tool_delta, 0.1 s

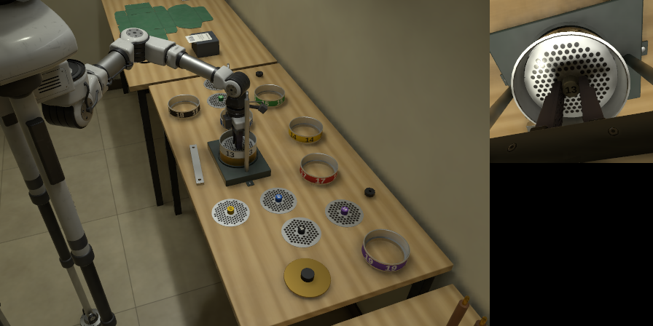R -23 948 1226, 0 100 0, 33 0 -94, 20. Base. Camera 1034, 0 65 76, 100 0 0

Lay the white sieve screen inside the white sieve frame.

R500500501500500500516 B500500500
